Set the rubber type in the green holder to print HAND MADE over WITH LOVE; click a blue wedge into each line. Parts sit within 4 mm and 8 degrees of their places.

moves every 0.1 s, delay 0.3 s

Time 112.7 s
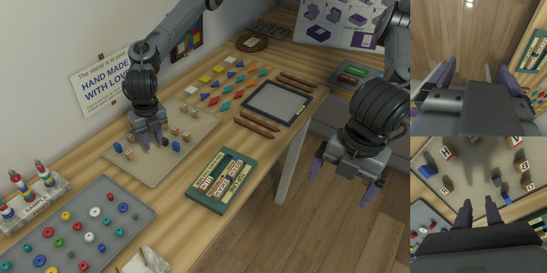C545 R458667410500600500590500544030e502582480 L566630342500600500421500561094e611581417

R474502514501541501500
R482503509501529500500
R490503505500518500500
R496502502500508501500
R499500501500502501500
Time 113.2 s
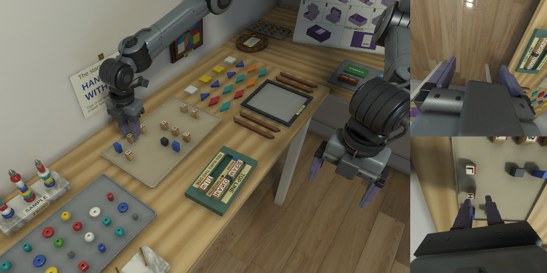C545 R441668421500600500590500456030e506582475 L566630342500600500421500561094e611581417

hold
hold
R500506499
R500512500
R500514500
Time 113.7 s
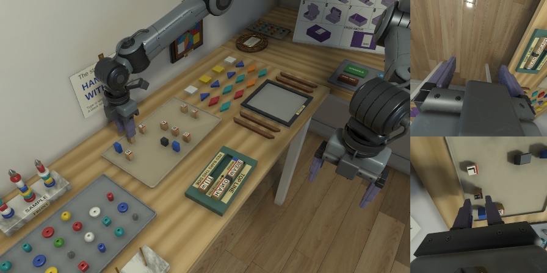C545 R438669422500600500581500441030e506582474 L566630342500600500421500561094e611581417

R500513500
R500509500
R500505500
R500503500
hold
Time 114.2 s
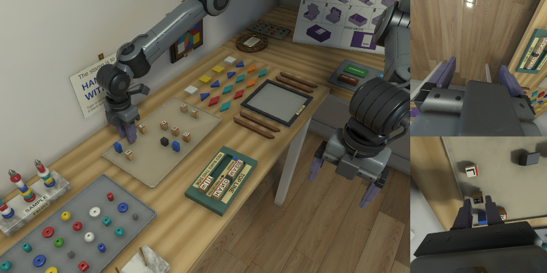C545 R438674422500600500581500441030e503582473 L566630342500600500421500561094e611581417

hold
R500499500500500500482
hold
hold
hold
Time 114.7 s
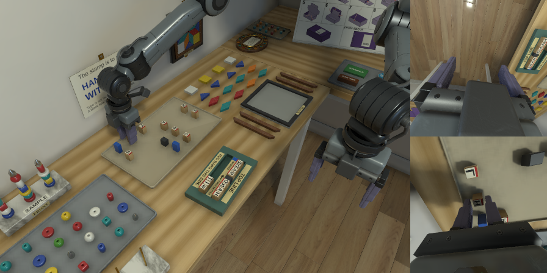C545 R438676422500600500581500442030e503582472 L566630342500600500421500561094e611581417

hold
hold
hold
R500500500500500500492
hold
